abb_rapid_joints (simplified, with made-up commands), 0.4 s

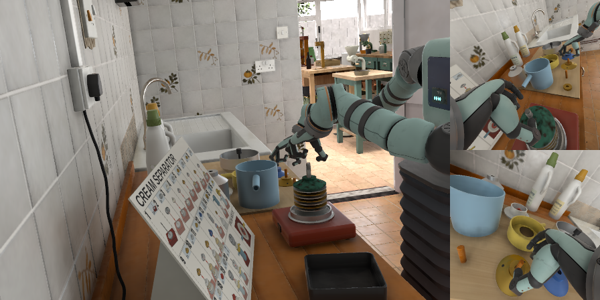R joints -7 58 1 115 66 -64 65, 408 -388 66, 12 36 -92, 94 -33 0, 28, tips 13 11 91, 13 67 91, 6 37 62. L joints 61 40 -51 106 90 -73 59, 437 -12 186, -24 -28 -93, -77 64 0, 28, tips 13 -11 90, 13 -67 92, 5 -37 63. Torso joints 377. Base. Camera 747 1065 502, -9 -97 -23, -99 12 -10
T_ROB_R: MoveAbsJ [-7.2,57.7,0.8,114.6,66.0,-63.9,65.1], v10, fine, tool0;
T_ROB_R: g_MoveTo 28.0;
T_ROB_R: Set_thumb [12.8,11.4,90.8];
T_ROB_R: Set_index [13.0,67.1,91.4];
T_ROB_R: Set_middle [5.6,37.0,62.1];
T_ROB_L: MoveAbsJ [60.5,39.6,-51.5,106.1,89.8,-72.9,58.7], v10, fine, tool0;
T_ROB_L: g_MoveTo 28.3;
T_ROB_L: Set_thumb [13.0,-11.2,90.4];
T_ROB_L: Set_index [13.1,-67.5,91.5];
T_ROB_L: Set_middle [5.1,-36.7,62.6];
Set_torso [377.0];
Set_base [0.0,0.0,0.0];

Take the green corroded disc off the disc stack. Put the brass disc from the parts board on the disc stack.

T_ROB_R: MoveAbsJ [-7.6,56.6,0.6,114.1,64.3,-63.0,64.6], v20, fine, tool0;
T_ROB_R: Set_thumb [12.8,11.2,90.8];
T_ROB_R: Set_index [13.4,67.0,91.8];
T_ROB_R: Set_middle [5.6,37.0,62.2];
T_ROB_L: MoveAbsJ [59.4,39.5,-51.5,106.0,89.3,-72.1,57.7], v20, fine, tool0;
T_ROB_L: g_MoveTo 28.7;
T_ROB_L: Set_thumb [13.2,-11.6,90.9];
T_ROB_L: Set_index [13.0,-67.4,91.0];
T_ROB_L: Set_middle [5.1,-36.1,62.8];
Set_base [0.1,0.0,0.0];
